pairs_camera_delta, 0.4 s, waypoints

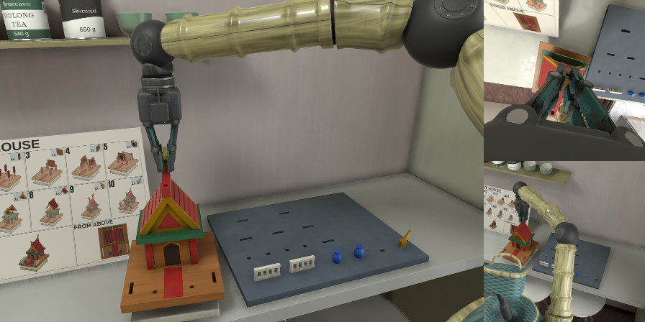R -160 -2 751, 1 94 35, 98 -8 17, 9. Camera 535, -2 -93 -36

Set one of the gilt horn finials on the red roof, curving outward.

position x=+0 y=+0 z=+0 rotation rx=-0.2 ry=-0.1 rz=-0.3 grip=+15
